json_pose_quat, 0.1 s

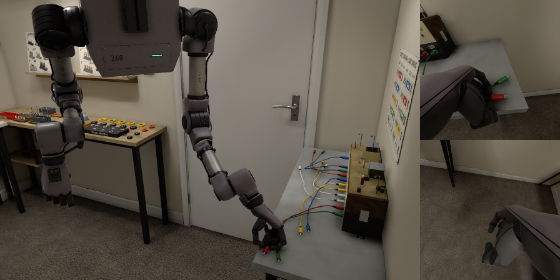R 89 -279 137, -48 -4 -87, 87 1 -48, 10, tips 15 29 108, 22 64 110, 5 43 74, -11 40 66, -27 38 59. L 429 269 -3, 28 -30 -91, -55 -83 11, 8, tips 16 -30 108, 22 -61 109, 5 -44 75, -11 -40 66, -27 -37 60. Base. Camera 1051 -176 646, -86 36 -35, 40 92 -3
{"right": {"position": [0.089, -0.279, 0.137], "rotation": [0.165, -0.677, -0.692, 0.188], "gripper": 0.010, "thumb": [0.015, 0.029, 0.108], "index": [0.022, 0.064, 0.110], "middle": [0.005, 0.043, 0.074], "ring": [-0.011, 0.040, 0.066], "little": [-0.027, 0.038, 0.059]}, "left": {"position": [0.429, 0.269, -0.003], "rotation": [0.108, 0.940, -0.269, 0.177], "gripper": 0.008, "thumb": [0.016, -0.030, 0.108], "index": [0.022, -0.061, 0.109], "middle": [0.005, -0.044, 0.075], "ring": [-0.011, -0.040, 0.066], "little": [-0.027, -0.037, 0.060]}, "base": [0.000, 0.000, 0.000]}

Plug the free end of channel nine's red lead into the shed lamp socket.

{"right": {"gripper": 0.011, "index": [0.022, 0.065, 0.110]}, "left": {"position": [0.428, 0.270, -0.004], "rotation": [0.108, 0.941, -0.269, 0.176], "gripper": 0.007, "thumb": [0.015, -0.031, 0.108], "index": [0.022, -0.062, 0.109], "middle": [0.005, -0.043, 0.074], "little": [-0.027, -0.038, 0.060]}}
